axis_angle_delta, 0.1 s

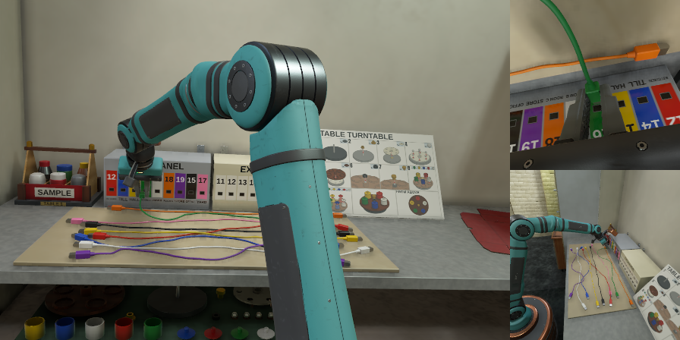R 883 236 66, 57 -6 -82, 11 99 1, 14. Camera -344 260 381, 94 -27 -19, -26 -96 6

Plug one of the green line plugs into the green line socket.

position: 0.7 -0.1 -0.2; rotation: -0.12 -0.08 -0.99 3.2; gripper: 0.0
